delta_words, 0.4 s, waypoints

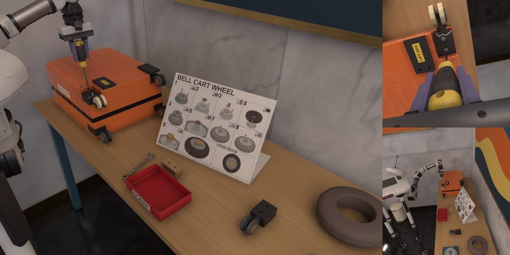R -414 403 1105, 0 100 0, -75 0 -66, 33. Base. Camera 745, 0 55 84, 100 0 0

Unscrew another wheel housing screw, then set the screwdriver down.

R left 1 down 5 near 2 ccw 58 close 32 B500500500
